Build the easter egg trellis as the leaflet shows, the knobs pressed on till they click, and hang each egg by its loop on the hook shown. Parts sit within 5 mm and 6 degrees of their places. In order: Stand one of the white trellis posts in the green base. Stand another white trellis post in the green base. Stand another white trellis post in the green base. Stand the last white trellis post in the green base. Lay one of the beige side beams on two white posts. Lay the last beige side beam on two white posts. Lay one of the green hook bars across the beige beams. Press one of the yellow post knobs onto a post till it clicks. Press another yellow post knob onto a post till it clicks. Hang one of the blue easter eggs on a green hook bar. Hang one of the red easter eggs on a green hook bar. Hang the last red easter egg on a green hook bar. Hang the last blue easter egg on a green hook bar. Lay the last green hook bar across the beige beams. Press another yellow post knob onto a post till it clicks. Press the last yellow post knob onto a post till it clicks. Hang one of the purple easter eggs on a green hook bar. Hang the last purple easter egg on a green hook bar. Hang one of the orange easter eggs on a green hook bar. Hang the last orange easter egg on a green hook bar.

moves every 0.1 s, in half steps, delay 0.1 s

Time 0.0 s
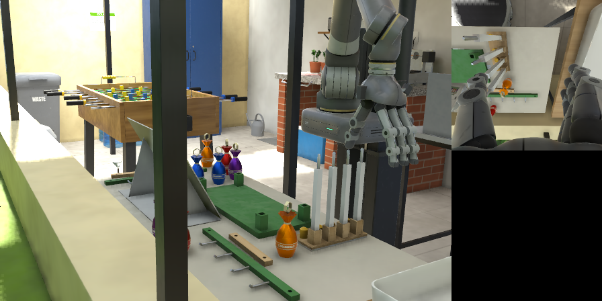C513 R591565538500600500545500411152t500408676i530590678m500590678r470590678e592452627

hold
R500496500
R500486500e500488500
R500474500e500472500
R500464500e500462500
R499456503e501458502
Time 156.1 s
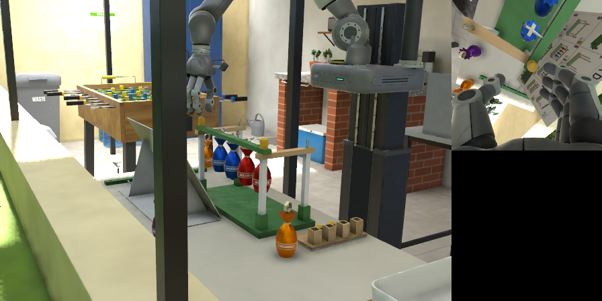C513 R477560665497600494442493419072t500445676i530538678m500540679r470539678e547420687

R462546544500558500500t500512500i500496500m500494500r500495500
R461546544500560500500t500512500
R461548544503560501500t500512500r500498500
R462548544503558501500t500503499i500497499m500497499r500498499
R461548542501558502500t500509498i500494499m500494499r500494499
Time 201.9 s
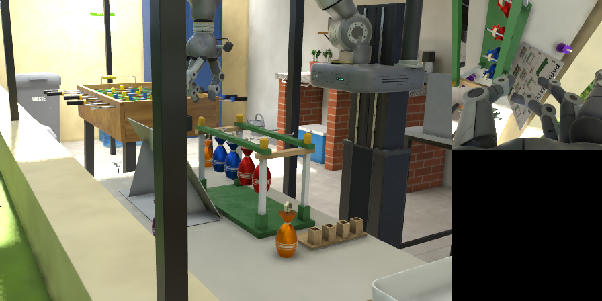C513 R483542605500600499434499425044t500465676i530626655m500532678r470479657e546421662

R447522408501508511500r500498495
R448526410503508510500r500498495
R447538413503508510500r500498495
R449552419503508510500r500498495
R455568431503508510500r500499495
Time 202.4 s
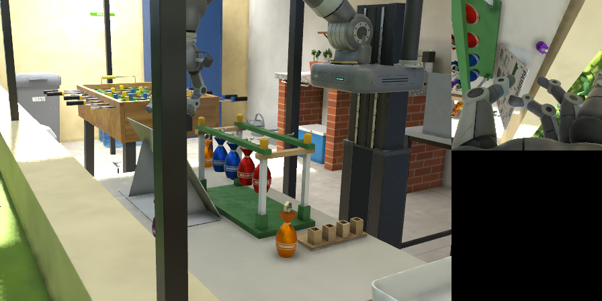C513 R469550579493600503428496431044t500465676i530626655m500532678r470476649e536439642

R462582443501506511500r500499495
R470596457501506511500r500499495
R478602469502506508500r500499495e482586462
R485602481r500499495
R489594492500502504500r500499495
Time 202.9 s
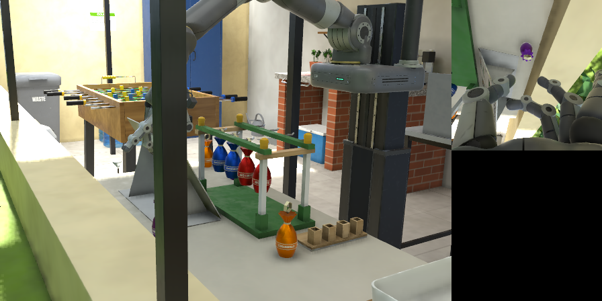C513 R459573564486599507423494436044t500465676i530626655m500532678r470474641e530464625

R495572498r500499495
R498548501r500500495
R497524504r500500495
Rr500500495
Rr500500495
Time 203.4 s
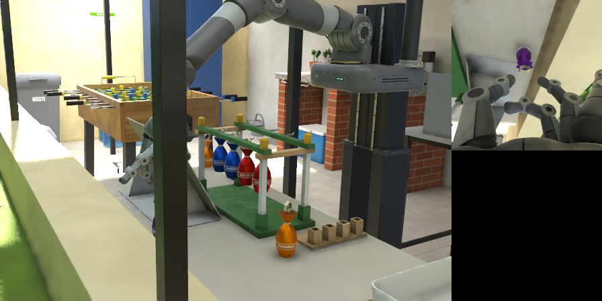C513 R458590563485599508423493437044t500465676i530626655m500532678r470473633e529476621

Rr500500495
R500504500r500500495
R501526502r500500495
R502548504r500501495
R501554502r500501496
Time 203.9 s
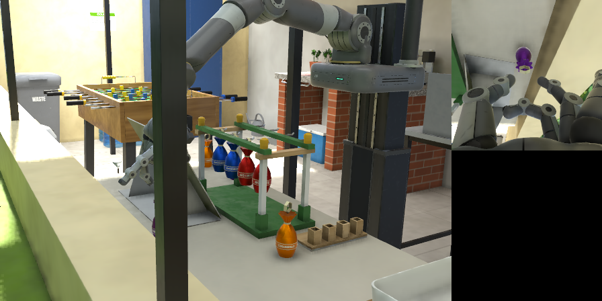C513 R458592563484599507423492437044t500465676i530626655m500532678r470474625e528478621

R500544500r500501496
R500524500
R500506500
hold
hold
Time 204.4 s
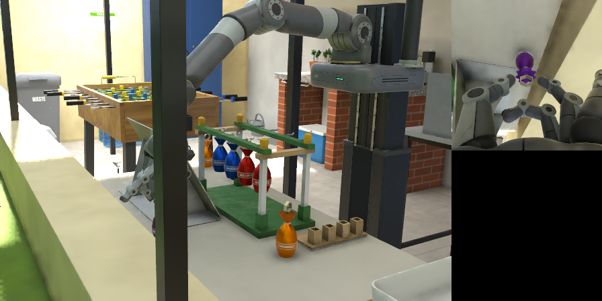C513 R458602563485599507423493437044t500465676i530626655m500532678r470475619e528485620

R500500500t500511500m500492501
Rm500494502
Rm500493501
Rt500504500m500491500
Rm500490499
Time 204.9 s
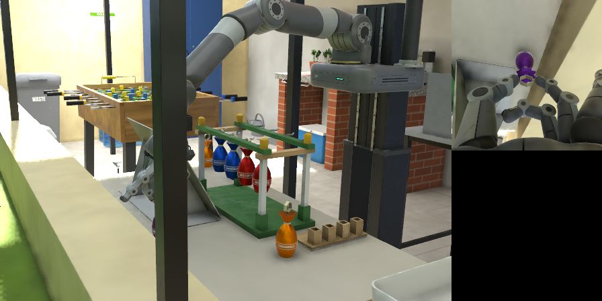C513 R458602563484599507423492437029t500474676i530626655m500526679r470475619e528484620

Rm500491499
Rm500489498
Rt500502499m500488497
Rt500504499m500487496
Rt500506498m500486495
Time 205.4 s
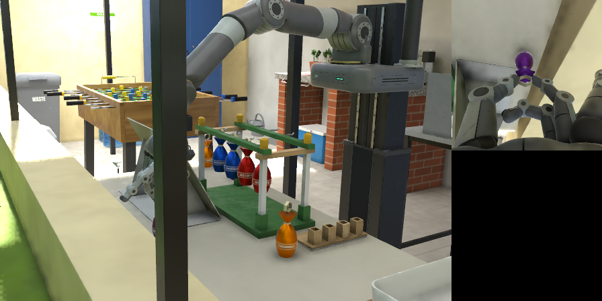C513 R458602563484599507423492437022t500473676i530626655m500518679r470475619e528484620

Rt500509497m500486494
Rt500511497
R500498500
R500478500
R504454500
R521430500500496500500
R538414502500492500500
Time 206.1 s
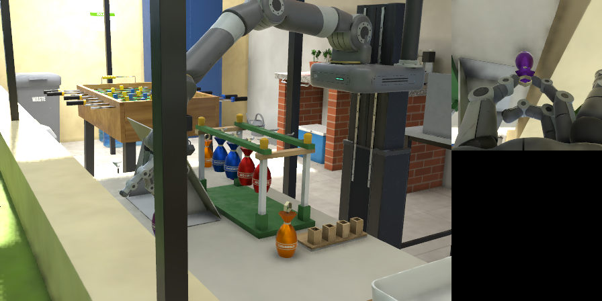C513 R459597563484598507423492437020t500474676i530626655m500518679r470475619e528480621

R550408504500490500500
R559412508500486500500
R562416514501482497500
R565418519501478497500e529410541
R565422526502474499500e531412549
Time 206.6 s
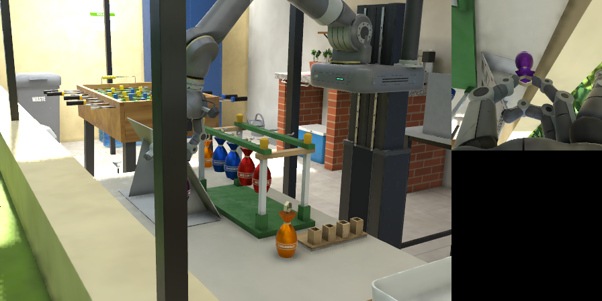C513 R472573565483598504431491428020t500474676i530626655m500518679r470475619e535452627

R564424533502472499500e537416550
R561424544501472497500
R557428553503472496500
R551432563501472497500
R547436570501472497500
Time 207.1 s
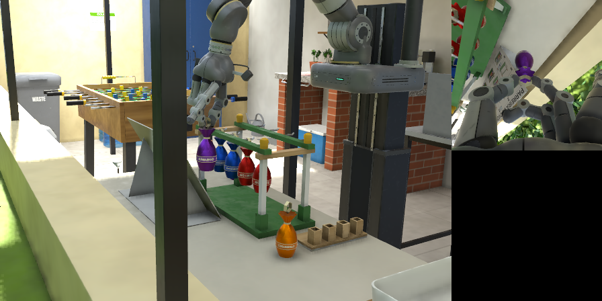C513 R489552575482598500453491412020t500474676i530626655m500518679r470475619e547428643

R544442576502472499500
R538446582502470499500
R534452586503470496500
R532458592503472496500
R530466596501472497500
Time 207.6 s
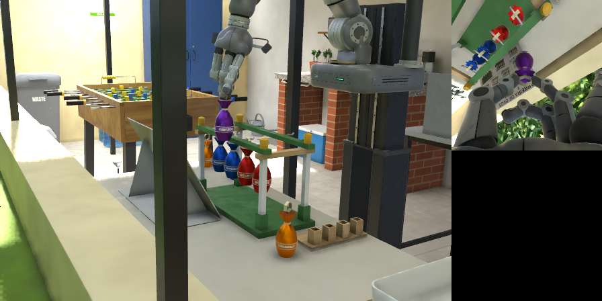C513 R501537597482598495479491403020t500474676i530626655m500518679r470475619e563410663

R529474598501472497500
R527482599501472497500
R526490597501472497500
R524502594502474499500
R521510584502476499500
